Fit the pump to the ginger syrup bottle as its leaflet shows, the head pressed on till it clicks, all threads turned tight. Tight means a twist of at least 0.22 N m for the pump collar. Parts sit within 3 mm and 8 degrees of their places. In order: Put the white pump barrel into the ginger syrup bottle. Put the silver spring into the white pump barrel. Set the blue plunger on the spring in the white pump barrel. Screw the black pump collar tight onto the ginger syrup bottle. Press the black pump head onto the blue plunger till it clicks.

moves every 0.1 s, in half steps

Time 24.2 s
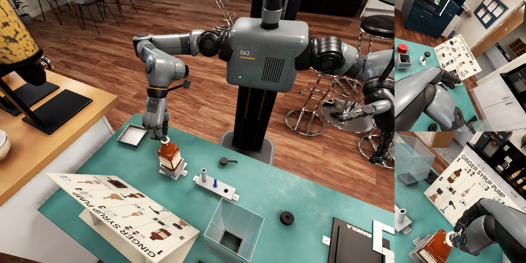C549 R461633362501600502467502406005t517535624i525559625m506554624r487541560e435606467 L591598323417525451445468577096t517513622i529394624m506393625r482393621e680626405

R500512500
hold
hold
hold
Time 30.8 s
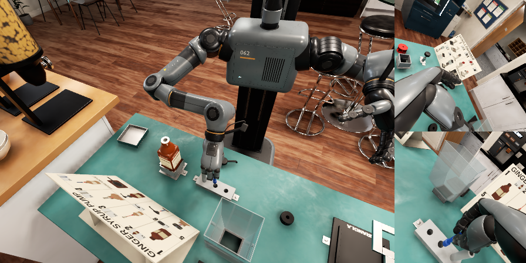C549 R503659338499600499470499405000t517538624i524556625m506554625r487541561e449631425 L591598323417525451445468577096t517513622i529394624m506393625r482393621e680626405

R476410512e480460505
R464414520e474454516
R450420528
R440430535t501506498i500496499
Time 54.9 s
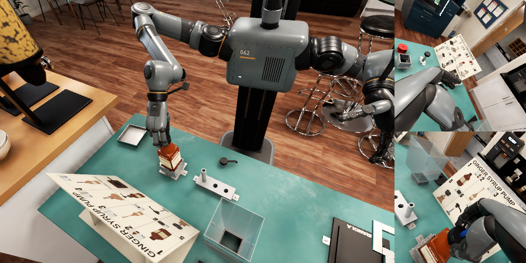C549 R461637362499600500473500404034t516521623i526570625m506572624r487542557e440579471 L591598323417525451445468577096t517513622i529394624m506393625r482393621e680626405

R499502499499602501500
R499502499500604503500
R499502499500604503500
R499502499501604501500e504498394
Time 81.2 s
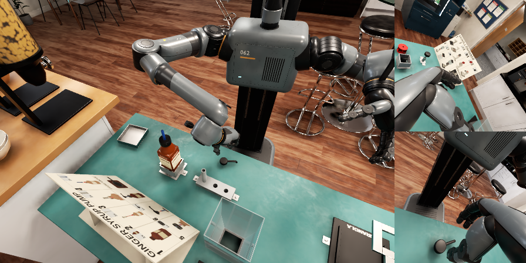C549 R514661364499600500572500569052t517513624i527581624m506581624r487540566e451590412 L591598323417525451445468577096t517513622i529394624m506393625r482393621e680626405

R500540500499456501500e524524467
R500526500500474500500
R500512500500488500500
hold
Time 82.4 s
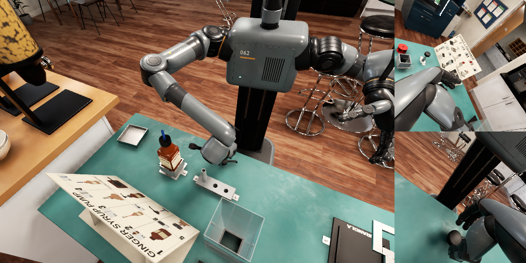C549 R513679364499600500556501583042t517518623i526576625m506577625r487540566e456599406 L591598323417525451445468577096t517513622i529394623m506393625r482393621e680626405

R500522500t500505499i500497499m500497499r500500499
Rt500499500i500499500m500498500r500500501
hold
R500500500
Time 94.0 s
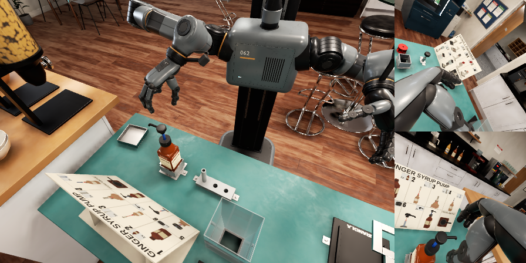C549 R464604369490598486411485457060t516509623i527585624m506585625r487540567e441572462 L591598323417525451445468577096t517513622i529394623m506393625r482393621e680626404

hold
hold
hold
hold
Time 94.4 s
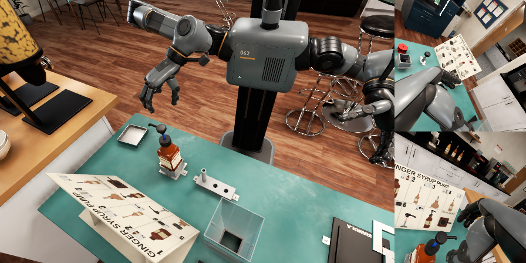C549 R464604369490598486411485457060t516509623i527585624m506585625r487540567e441572462 L591598323417525451445468577096t517513622i529394624m506393625r482393621e680626404

done
